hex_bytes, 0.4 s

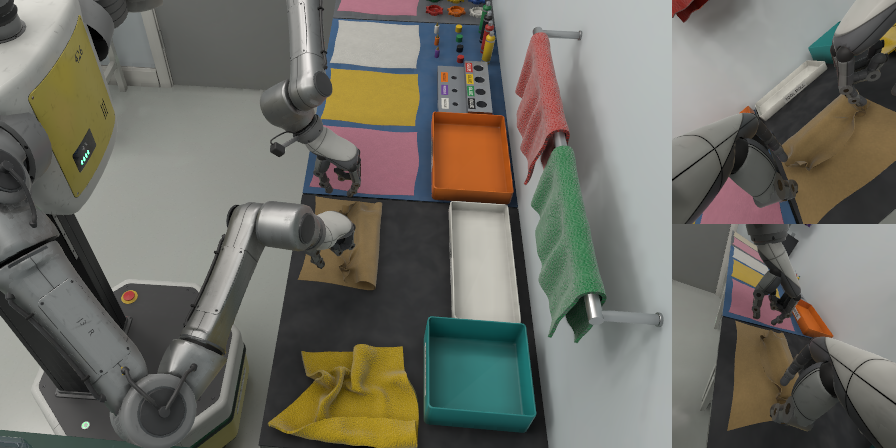R -19 973 737, 1 100 2, 67 -2 74, 17, tips 15 28 134, 17 74 135, 7 47 81, -11 44 71. L 4 974 911, 2 100 -1, -98 2 21, 17, tips 15 -28 134, 16 -74 135, 7 -47 80, -10 -43 71. Base. Camera 1036, 0 77 64, 100 0 0

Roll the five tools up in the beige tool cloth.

8437B38247F77F2B6FD758008008008008008008008008008008008007EA86C8267FA7E87E3D67800800800800800800800800800800800800800800800
